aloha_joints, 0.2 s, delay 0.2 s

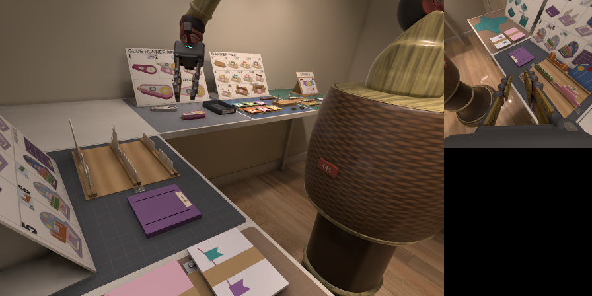R joints 52 38 26 81 43 74 31, 495 -294 201, 26 73 -63, 94 -34 -1, 30. Torso joints 325. Camera 669 390 356, -37 -83 -42, -93 37 8
[0.904, 0.661, 0.449, 1.415, 0.752, 1.292, 0.536, 0.23, 0.325]

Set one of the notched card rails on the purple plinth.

[0.749, 0.773, 0.401, 1.275, 0.596, 1.296, 0.538, 0.23, 0.325]
